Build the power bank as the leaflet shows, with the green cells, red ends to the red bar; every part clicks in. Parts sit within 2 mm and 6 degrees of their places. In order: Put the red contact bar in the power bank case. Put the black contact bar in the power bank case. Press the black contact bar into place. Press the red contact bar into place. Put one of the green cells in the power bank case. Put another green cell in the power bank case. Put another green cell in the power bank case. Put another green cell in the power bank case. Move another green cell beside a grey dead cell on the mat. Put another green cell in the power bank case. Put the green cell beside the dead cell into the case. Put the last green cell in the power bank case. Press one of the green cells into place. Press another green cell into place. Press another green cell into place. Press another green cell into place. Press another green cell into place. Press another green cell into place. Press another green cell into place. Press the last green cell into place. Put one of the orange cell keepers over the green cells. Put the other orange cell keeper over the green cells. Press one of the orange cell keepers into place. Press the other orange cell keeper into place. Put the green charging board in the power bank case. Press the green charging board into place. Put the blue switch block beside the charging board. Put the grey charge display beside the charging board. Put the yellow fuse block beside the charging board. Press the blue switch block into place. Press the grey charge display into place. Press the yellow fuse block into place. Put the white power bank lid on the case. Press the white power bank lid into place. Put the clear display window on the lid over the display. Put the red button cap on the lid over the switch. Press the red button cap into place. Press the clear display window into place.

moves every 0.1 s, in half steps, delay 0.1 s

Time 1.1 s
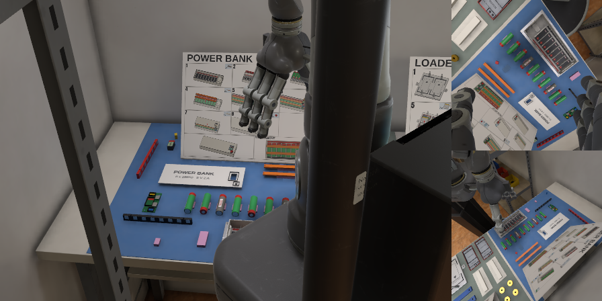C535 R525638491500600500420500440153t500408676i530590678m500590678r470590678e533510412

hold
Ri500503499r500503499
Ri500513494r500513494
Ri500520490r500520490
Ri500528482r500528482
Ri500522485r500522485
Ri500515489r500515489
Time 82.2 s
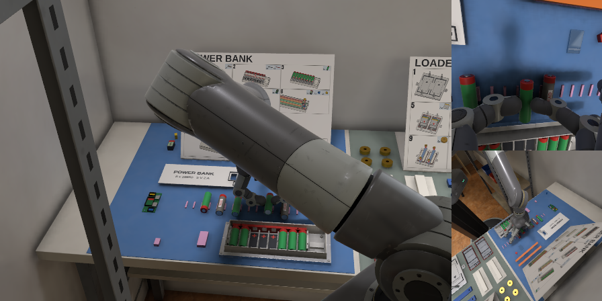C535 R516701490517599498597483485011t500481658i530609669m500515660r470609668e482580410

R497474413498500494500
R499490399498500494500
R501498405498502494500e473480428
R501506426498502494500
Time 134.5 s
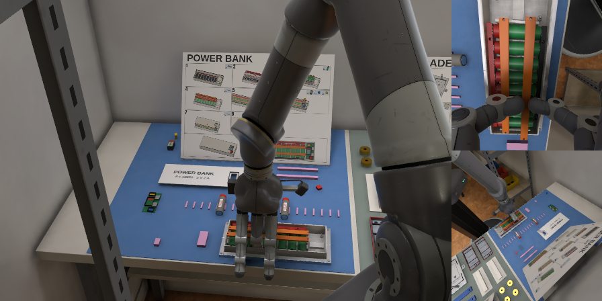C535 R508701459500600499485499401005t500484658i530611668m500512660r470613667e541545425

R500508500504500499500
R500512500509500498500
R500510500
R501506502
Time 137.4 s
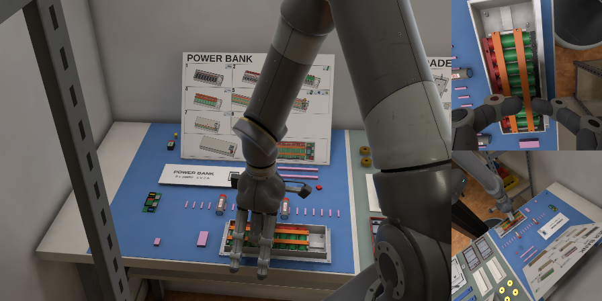C535 R511697459502600504454505411011t500482658i530622659m500516660r470620662e537540418

R527492495503588497500i500502498r500505496
R530492495503588495500r500504497
R530492495503588495500i500501499
R529492497502586493500i500504497
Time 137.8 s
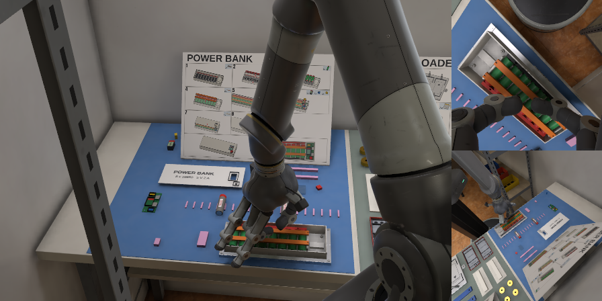C535 R518695458508600504409508461011t500482658i530621660m500516660r470624657e531539413

R526494499500576494500
R520496499500564497500i500502498e477502491
R514496498500546497500e482502491
R509496498500528497500
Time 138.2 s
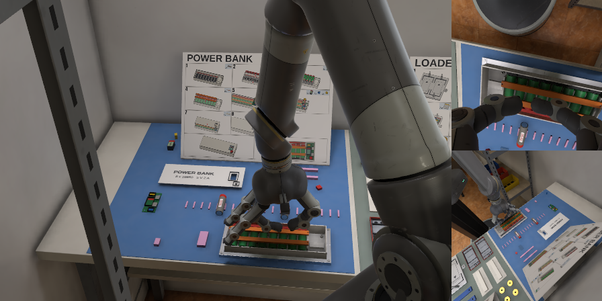C535 R523694458511599499401511509011t500482658i530625657m500516660r470624658e527539411

R507498499499514498500
R503500500
hold
hold
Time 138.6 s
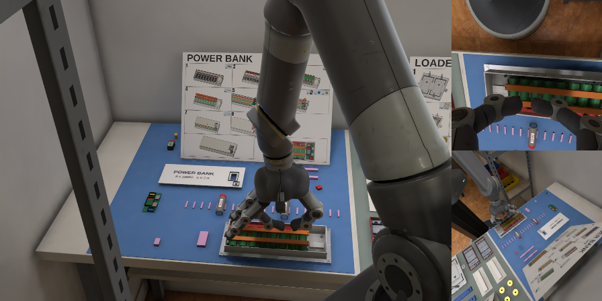C535 R523694458512599498402512516011t500482658i530625657m500516660r470624658e527539411

R499502498t500496500m500504500
R499504498t500488500m500512500
R500506500t500480502m500520503
R500508500t500479509m500525515
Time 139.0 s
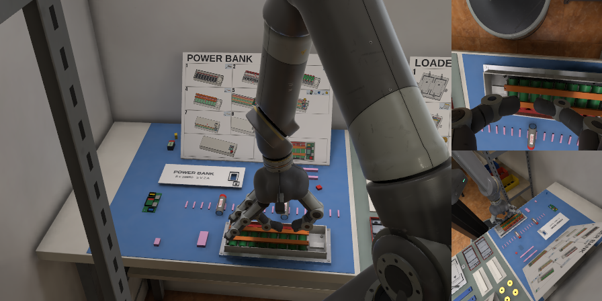C535 R523694457512599498402512515030t500473659i530625657m500526661r470624658e526539412

R500506500t500479516m500518515
R500506500m500512511
hold
R500504500
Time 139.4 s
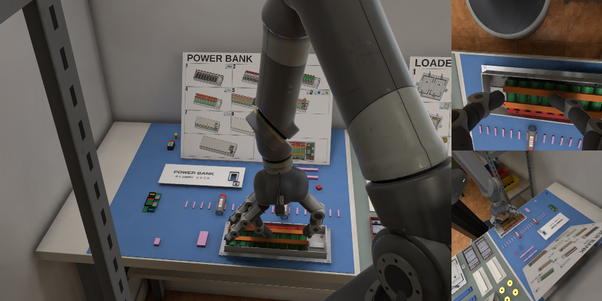C535 R523696457512599498402512515070t500452674i530625657m500546676r470624658e526540413

R500514500
R500524500
R500528500
R504532499m500501502
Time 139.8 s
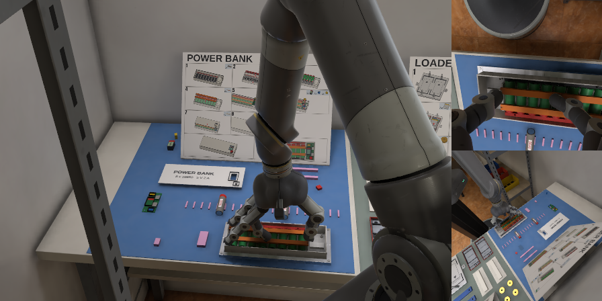C535 R522698458510599499402510515068t500452675i530625657m500543674r470624658e526542415

R506532498m500503504
R509532498
R509530498m500506507
Rm500507508
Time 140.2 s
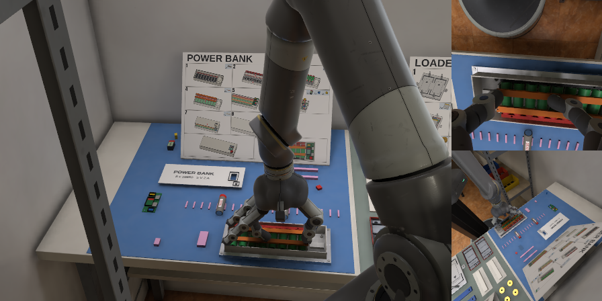C535 R522699458507600499401507515066t500452675i530625657m500541672r470624658e528542416

Rm500508508
Rm500510509
R509524498m500511508
R509494498m500512508
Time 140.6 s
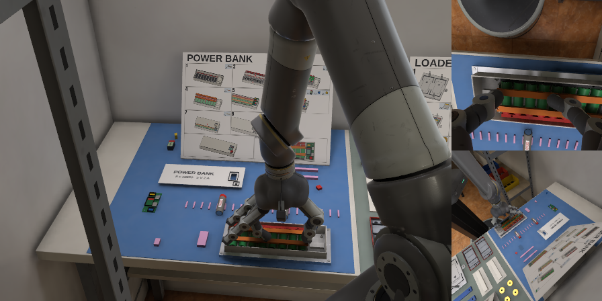C535 R522698458507600499401507515066t500452675i530625657m500541675r470624658e529541416

R509466498m500513507
R501470502m500510503
R501486510m500497497
R505500540m500493495
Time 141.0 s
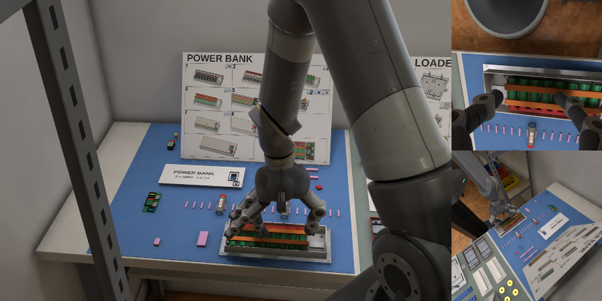C535 R523693458511599498402511515078t500452675i530625657m500553681r470624658e528539412

R510506562500500497500m500493496
R508512538m500497498
R501518502m500499499
R499522490
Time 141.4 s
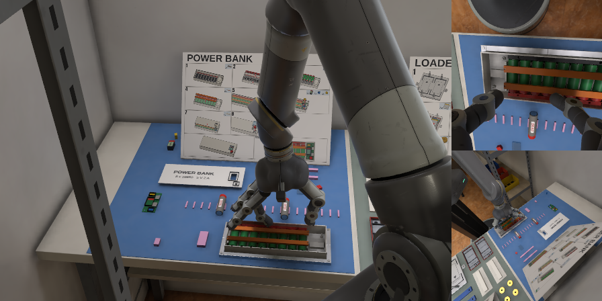C535 R524696466512599498402512515070t500452675i530625657m500546677r470624658e527543417

R499526496
R500528500
R504534499
R506534500m500504503
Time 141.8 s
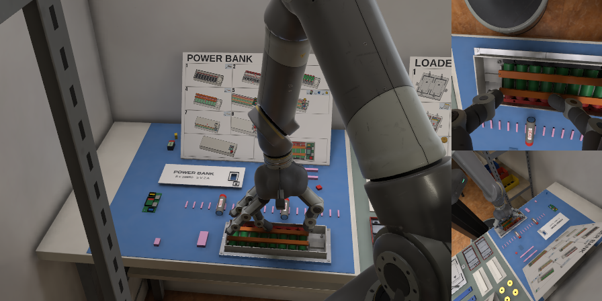C535 R523699465509600499401509515066t500452675i530625657m500541672r470624658e527544419

R507532499m500505505
Rm500507507
Rm500509508
Rm500510508
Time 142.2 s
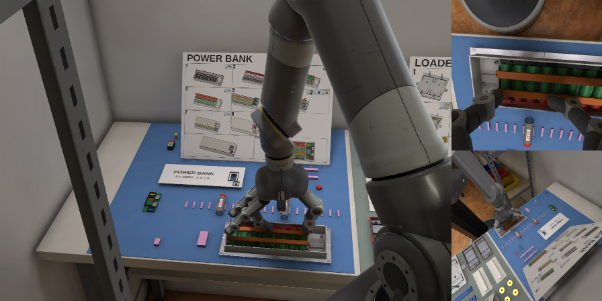C535 R523699465508600500401508514065t500452675i530625657m500541673r470624658e529544419

Rm500511508
R509526498t500503494m500501497
R509498498t500508490m500491488
R507468499t500512484m500490487
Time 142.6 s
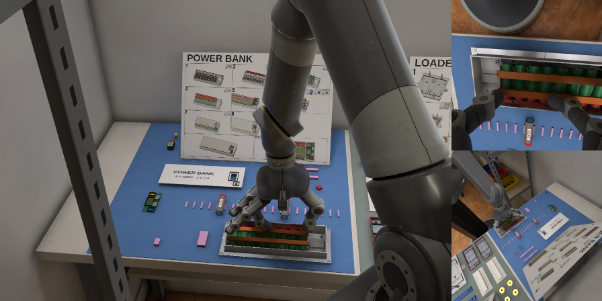C535 R524699465509600499402509515061t500456671i530625657m500540670r470624658e529544419

R500458500t500511490m500497498
R494472500499498496500t500502499i500496503m500502502r500499501
R466494516499482498500t500495504i500500499m500500497r500501499
R436504533500466503500t500497499i500501499m500498494
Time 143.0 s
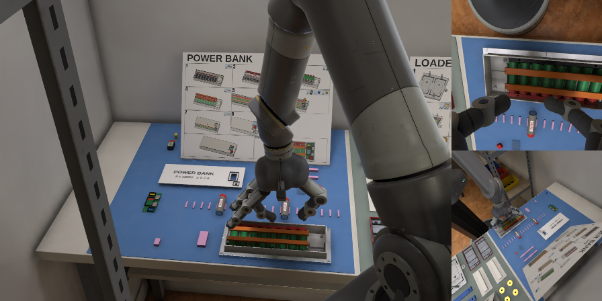C535 R521693467511599499401511509048t500464663i530622659m500535665r470623658e528541415

R411506541501452504500t500500495m500498495
R397506548500444506500t500504495m500498499
R389508552500440506500t500499500i500499501m500498499
R389508552498440507500t500500502i500495505m500496499r500499501e476542533
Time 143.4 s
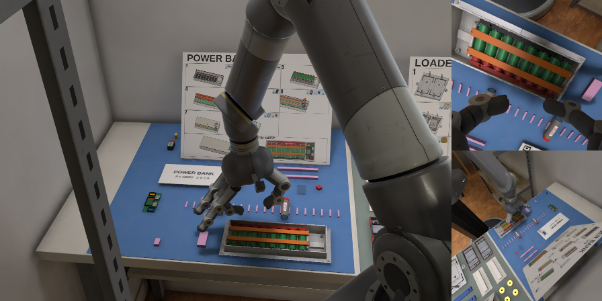C535 R499694477508600502405508468045t500464658i530625657m500532660r470623658e523548421

R389506552498440507500t500499501i500500501m500499500r500502498
R389506552498440507500t500502499i500497502m500497499r500499500
R390508553498440507500t500503498i500502498m500501501r500502498
R390508553495440507500t500501499i500501499m500499500r500502498
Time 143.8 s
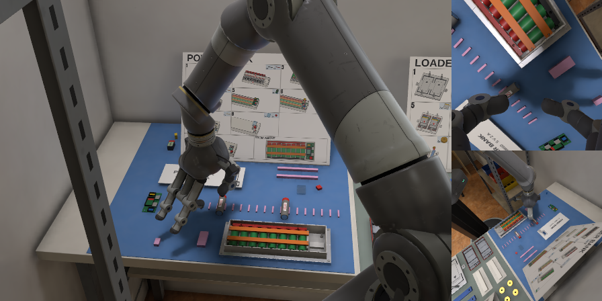C535 R474695488502600501430503429043t500464659i530620661m500530660r470620661e518560429

R392508552495442507500t500501499i500501499m500499500r500501499
R398508550497444505500i500499501m500498499r500499501
R410506542498450504500t500501499i500505496m500502500r500505496
R422506537497458503500i500505496r500505496
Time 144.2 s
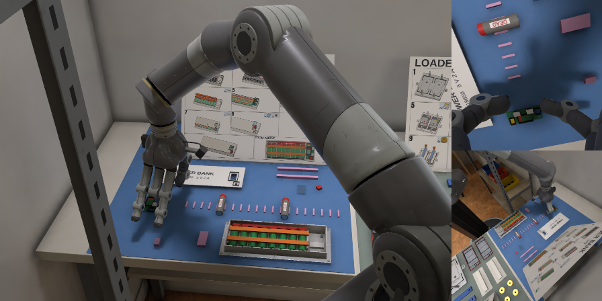C535 R452697499500600497466497406041t500465658i530620662m500529659r470619662e510580437

R436510533498466501500t500501500r500505496
R456518522500478503500i500503497r500503497
R476518512500488503500
R491508505i500501499r500502498
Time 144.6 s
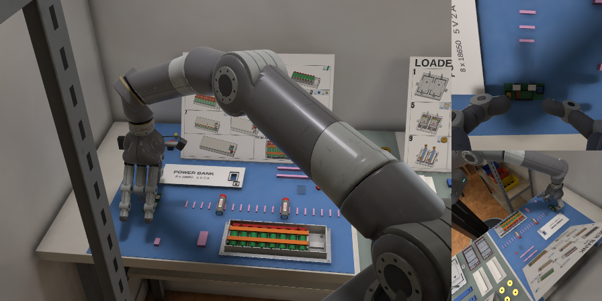C535 R442700504500600495485495401042t500466658i530624657m500531660r470622659e504596439

Rr500504497
hold
Rr500502498
R501506502
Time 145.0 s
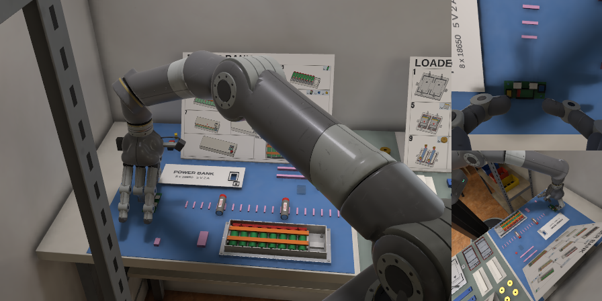C535 R441700504499600495485495401042t500466658i530625657m500531660r470625657e504596439

R506516500
R510526499
R510528499
R507526499
